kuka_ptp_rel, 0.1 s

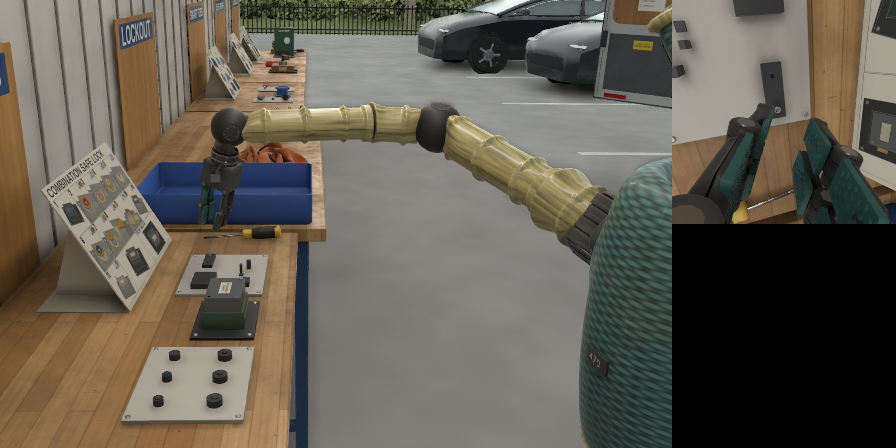R joints -55 111 -126 76 93 79 -56, 783 -742 118, 20 -14 -97, 84 -48 25, 28. Torso joints 546. Base. Camera 745 859 660, -15 -93 -33, -99 15 2

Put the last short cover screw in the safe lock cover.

PTP_REL {A1 -2.57, A2 1.81, A3 0.15, A4 -4.36, A5 3.55, A6 1.99, A7 -3.61}
